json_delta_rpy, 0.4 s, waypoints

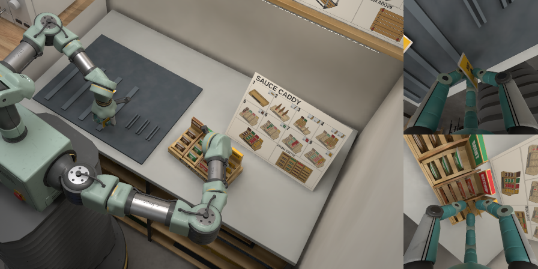R 506 -420 141, 41 10 -91, 56 -81 17, 21, tips 0 -18 147, 16 9 147, -16 9 146. L 385 38 76, 1 10 -100, -3 -99 -10, 0, tips 0 12 145, 5 -2 145, -5 -2 146. Base. Camera -289 -754 1575, 48 26 -84, 58 -81 9

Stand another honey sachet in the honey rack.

{"right": {"position": {"x": -3.7, "y": 133.0, "z": 46.6}, "rotation": {"roll": 23.1, "pitch": 19.8, "yaw": 15.6}, "thumb": {"thumb_x": 0.0, "thumb_y": 0.5, "thumb_z": 0.0}, "index": {"index_x": 0.0, "index_y": -0.1, "index_z": -0.7}, "middle": {"middle_x": 0.3, "middle_y": -0.7, "middle_z": 0.0}}, "left": {"position": {"x": 51.9, "y": -92.8, "z": 48.1}, "rotation": {"roll": -19.8, "pitch": -16.0, "yaw": -30.7}, "grip": 0.16, "thumb": {"thumb_x": 0.0, "thumb_y": -20.6, "thumb_z": -12.9}, "index": {"index_x": -26.2, "index_y": 14.3, "index_z": -22.2}, "middle": {"middle_x": 27.0, "middle_y": 15.0, "middle_z": -23.0}}}
